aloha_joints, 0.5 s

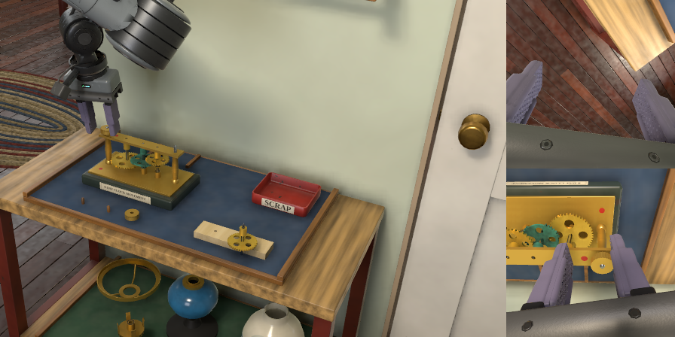R joints 24 54 -48 115 -81 -46 126, 363 -288 144, 17 -5 -98, -9 99 -7, 40. L joints 74 17 -94 99 -75 -14 -63, 393 -10 218, -2 -16 -99, -79 -60 11, 94. Torso joints 547. Base. Camera -637 -917 723, 83 26 -50, 33 -94 6
[1.285, 0.290, -1.636, 1.735, -1.311, -0.251, -1.094, 1.00, 0.417, 0.946, -0.844, 2.002, -1.415, -0.805, 2.201, 0.43, 0.547, 0.000, 0.000, 0.000]

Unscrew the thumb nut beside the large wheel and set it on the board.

[1.285, 0.290, -1.636, 1.736, -1.311, -0.251, -1.093, 1.00, 0.758, 0.887, -1.174, 1.757, -1.380, -0.521, 2.392, 0.43, 0.547, 0.000, 0.000, 0.000]
